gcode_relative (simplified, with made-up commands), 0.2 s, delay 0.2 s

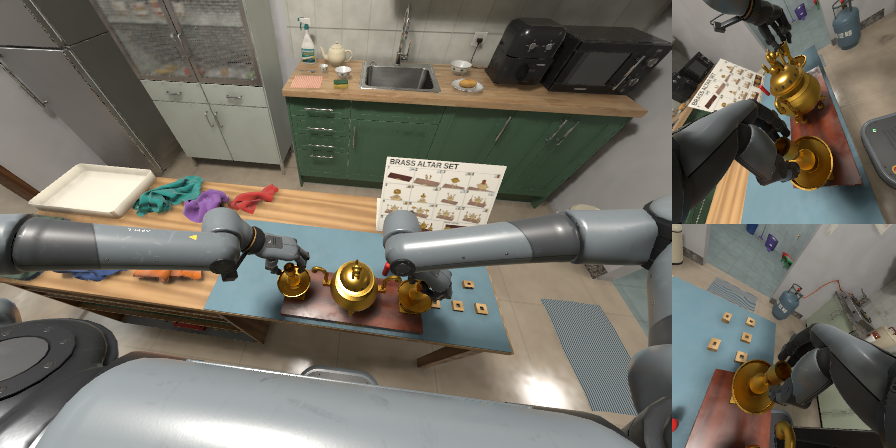R 376 -196 207, -1 1 -100, -37 -93 0, 41, tips 17 18 124, 26 75 124, 6 76 125, -13 40 66. L 384 168 205, -1 0 -100, -33 94 1, 42, tips 17 -18 123, 26 -76 125, 6 -76 124, -13 -40 67. Base. Camera 124 8 773, 60 7 -80, 11 -99 0

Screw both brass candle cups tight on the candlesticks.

T1 G91 G1 X1.7 Y-0.8 Z-0.5 A-0.5 B-0.6 C0.3 S34.6
T1 M100 (thumb) 0.8 3.9 0.0
T1 M100 (index) -0.3 -3.5 0.0
T1 M100 (middle) 0.0 -5.7 -0.9
T2 G91 G1 X0.2 Y-1.3 Z0.9 A0.0 B-0.5 C0.0 S35.3
T2 M100 (thumb) 0.1 -3.5 0.1
T2 M100 (index) -0.8 5.0 -1.0
T2 M100 (middle) 0.0 3.6 0.1
